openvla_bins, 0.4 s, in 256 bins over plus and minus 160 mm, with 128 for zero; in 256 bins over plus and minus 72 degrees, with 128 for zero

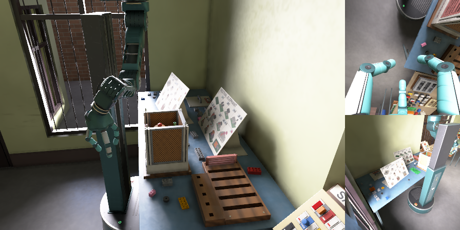R -250 122 886, 8 90 44, 100 -5 -8, 63, tips 0 -27 153, 40 23 153, -40 23 152. Base. Camera 1565, -1 -90 -44

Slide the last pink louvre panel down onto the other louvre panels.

127 128 128 128 128 128 108 128 128 128 128 128 128 128 128 128 165 131 143
